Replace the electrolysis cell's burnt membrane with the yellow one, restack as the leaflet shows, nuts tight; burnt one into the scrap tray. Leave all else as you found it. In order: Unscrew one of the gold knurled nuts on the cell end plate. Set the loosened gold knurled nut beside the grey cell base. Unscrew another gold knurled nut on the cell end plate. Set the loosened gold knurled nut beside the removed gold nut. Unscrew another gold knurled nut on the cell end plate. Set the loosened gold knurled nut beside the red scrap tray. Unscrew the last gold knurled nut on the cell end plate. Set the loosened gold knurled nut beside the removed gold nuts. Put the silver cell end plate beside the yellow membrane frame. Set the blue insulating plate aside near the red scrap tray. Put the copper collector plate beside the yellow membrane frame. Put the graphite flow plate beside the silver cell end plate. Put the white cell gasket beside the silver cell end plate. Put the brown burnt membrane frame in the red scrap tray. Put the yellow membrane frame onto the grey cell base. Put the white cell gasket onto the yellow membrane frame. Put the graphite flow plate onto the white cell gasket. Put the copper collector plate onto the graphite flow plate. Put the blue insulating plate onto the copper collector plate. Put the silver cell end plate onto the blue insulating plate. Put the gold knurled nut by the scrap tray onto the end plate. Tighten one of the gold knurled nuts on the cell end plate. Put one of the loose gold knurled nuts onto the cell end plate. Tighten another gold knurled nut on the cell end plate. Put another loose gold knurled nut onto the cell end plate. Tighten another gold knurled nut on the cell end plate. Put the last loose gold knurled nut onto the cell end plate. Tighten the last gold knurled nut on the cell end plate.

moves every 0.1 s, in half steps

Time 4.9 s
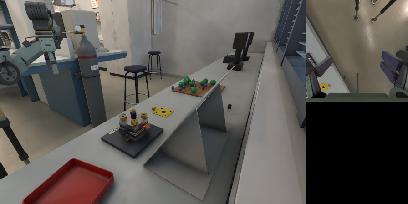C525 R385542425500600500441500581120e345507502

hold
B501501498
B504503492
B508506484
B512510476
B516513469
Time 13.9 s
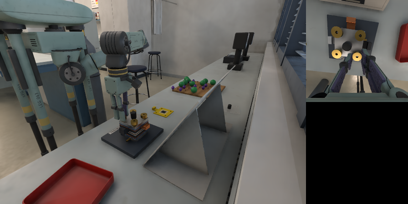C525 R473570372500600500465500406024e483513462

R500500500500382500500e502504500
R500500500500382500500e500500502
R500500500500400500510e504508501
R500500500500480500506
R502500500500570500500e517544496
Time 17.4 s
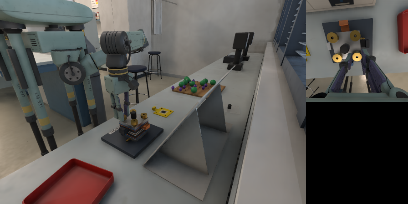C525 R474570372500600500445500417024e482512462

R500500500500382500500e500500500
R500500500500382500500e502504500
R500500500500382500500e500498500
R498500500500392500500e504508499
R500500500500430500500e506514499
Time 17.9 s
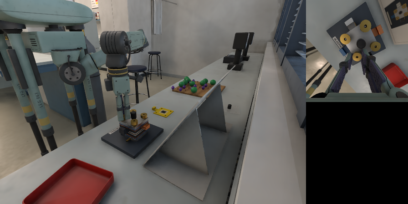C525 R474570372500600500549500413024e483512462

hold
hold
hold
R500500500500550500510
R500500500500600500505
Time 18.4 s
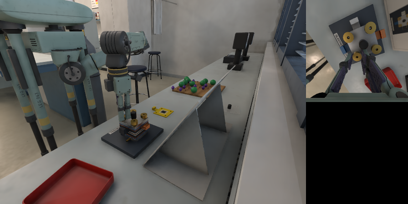C525 R474570372500600500545500411025e484515461

R500500500500616500500e520554492
R500500500500618500500
R500502500500616500500e505516497
R500500500500618500500
R500500500500618500500e500498502
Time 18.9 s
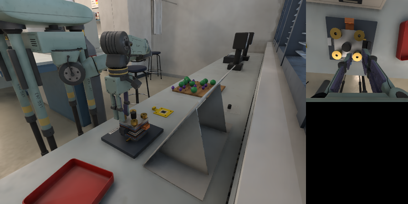C525 R474570372500600500440500420029e487525460

R500500498500618500500e500498498
R500500500500616498500e498492500
R500500498500618500500e502504499
R500500500500618500500e500498502
R500500500500618500500e502506500
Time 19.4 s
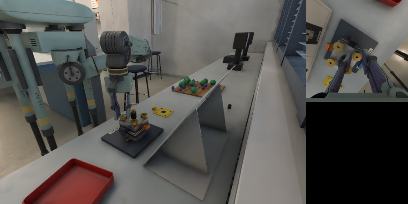C525 R474570372500600500402500518029e487524460

R500500500500620500500e498494500
R500500498500618500500e502506499
R500500500500616500500e500498502
R500502500500618500500e500502498
R500500500500616500500e498494500
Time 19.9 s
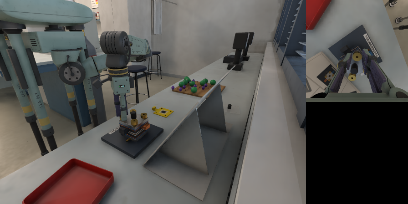C525 R474570372500600500473500596029e487524460

R498500500500604500492
R500500500500518500500e497490503
R500500500500430500500
R500500500500390500500
R500498500500384500500
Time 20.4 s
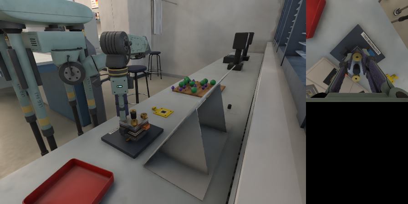C525 R474570372500600500468500595025e485518461

R500498500500382500496
R500498500500382500500e491480504
R500498500500380500500e500500502
R500498500500380500500e500500502
R500498500500382500500e498494501
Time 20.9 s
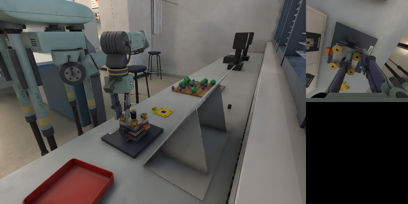C525 R474570372500600500401500513024e483513462

R500498500500382500500e496492501
R500498500500380500500e500500502
R500498500500382500500e498496501
R500498500500382500500e502502500
R500498500500384500500e500500500
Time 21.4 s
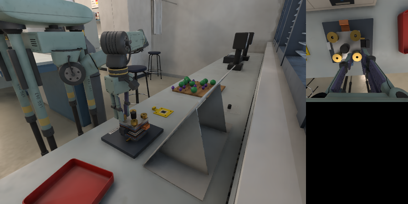C525 R474570372500600500446500416024e482512462

R500498500500384500500e500500500
R500498500500380500500e502504500
R500498500500382500500e498496500
R500498500500398500510e504510499
R500500500500480500505e515536495
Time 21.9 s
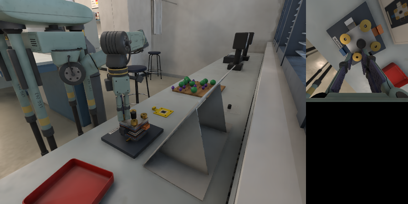C525 R473570372500600500547500412025e483513462

R500500500500570500500
R500500500500612500500
R500500500500616500500
R500502500500616498500e507520496
R500502500500620498500e505514497
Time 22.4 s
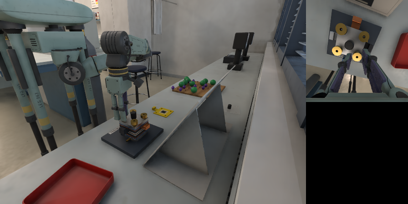C525 R474570372500600500459500409030e487523460

R500500500500616500500e500500500
R500500500500620500500e501504496
R500500500500618500500e498494501
R500500498500616500500e500500498
R500500500500618500500e500498502
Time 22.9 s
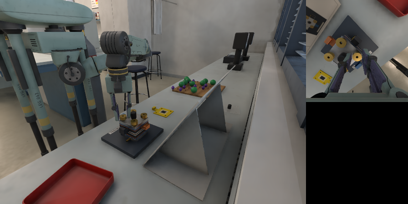C525 R474570372500600500400500496030e487524460

R500500500500618500500e502506499
R500500500500618500500e500498502
R500500498500618500500e502506499
R500500500500618500500e498494500
R500500500500616500500e500502498
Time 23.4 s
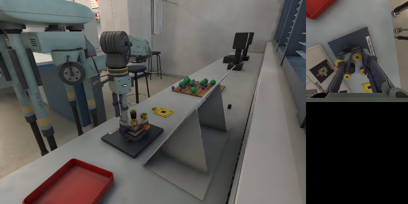C525 R474570372500600500454500589030e487524460

R500500500500616500500e500498502
R498500500500604500492e500500500
R500500500500518500500
R500500500500430500500
R500500500500390500500
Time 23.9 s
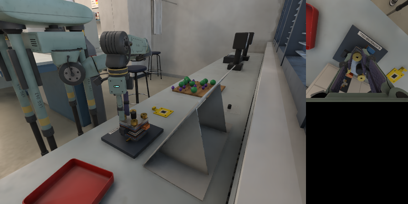C525 R473570372500600500490500600025e486521460

R500500500500382500500
R500500500500380500496
R500500500500382500500e491478504
R500500500500382500500e495488503
R500500500500380500500e500496502
